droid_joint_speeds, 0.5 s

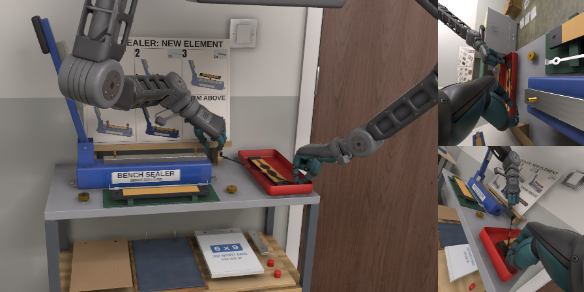R joints -56 32 -17 105 -2 13 2, 142 -192 32, 30 17 -94, 75 56 34, 0, tips 16 43 123, 16 55 125, 7 45 63, -10 43 56. L joints -17 20 -31 107 48 -54 -120, 304 15 86, 56 -28 -78, 56 82 10, 10, tips 15 -30 124, 15 -64 125, 6 -45 73, -10 -41 65. Torso joints 566. Base. Camera -1015 331 504, 93 -23 -29, -23 -97 4

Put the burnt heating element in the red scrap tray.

[-0.15, -0.47, 0.24, 0.02, 0.17, -0.03, 0.02, 1.00, 0.000, 0.000, 0.000, 0.000, 0.000, 0.000, 0.000, 0.000, 0.000, 0.000, 0.000, 0.000, -0.32, -0.01, 0.24, 0.32, -0.17, -0.04, 0.53, 0.90, 0.000, 0.000, 0.000, 0.000, 0.000, 0.000, 0.000, 0.002, 0.002, 0.000, 0.000, 0.000, 0.000, 0.000, 0.000, 0.000]
